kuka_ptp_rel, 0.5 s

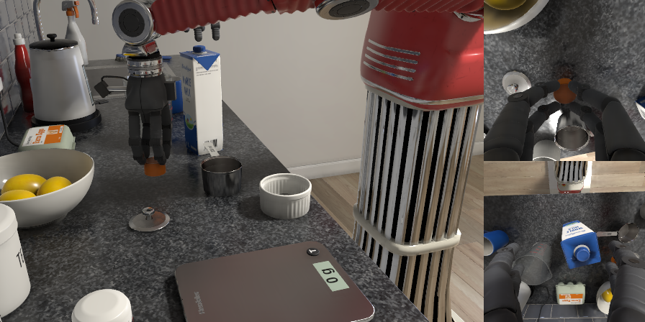R joints 109 21 -91 81 106 -98 -29, 539 -74 266, 0 0 -100, 0 100 0, 126, tips 18 -74 147, 18 74 147, -18 74 147, -18 -74 147. L joints 98 10 -119 41 -65 77 -82, 681 152 79, 0 0 -100, -34 -94 -1, 11, tips 19 13 147, 18 -14 147, -18 -14 147, -18 16 147. Torso joints 491. Camera 738 942 397, -25 -88 -40, -96 28 -2

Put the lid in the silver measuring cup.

R: PTP_REL {A1 -0.03, A2 -0.01, A3 -0.01, A4 -0.10, A5 -0.01, A6 0.00, A7 -0.09}
L: PTP_REL {A1 10.58, A2 14.17, A3 -2.85, A4 33.43, A5 -2.86, A6 -5.52, A7 15.74}
L: GRIP(0.0)
